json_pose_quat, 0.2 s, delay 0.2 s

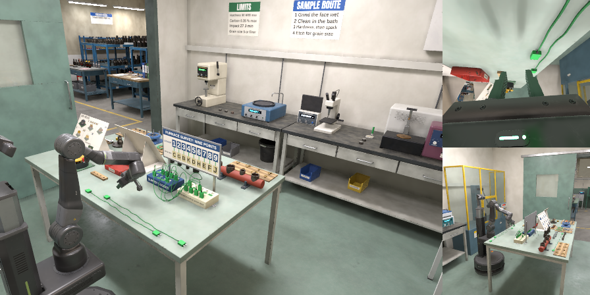R 442 113 95, -3 74 -67, -98 -15 -12, 34. Base. Camera -378 -1280 948, 73 58 -36, 63 -77 4
{"arm": {"position": [0.442, 0.113, 0.095], "rotation": [0.301, -0.711, 0.576, 0.269], "gripper": 0.034}, "base": [0.000, 0.000, 0.000]}

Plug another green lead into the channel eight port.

{"arm": {"position": [0.385, 0.140, 0.057], "rotation": [0.322, -0.634, 0.620, 0.331]}}
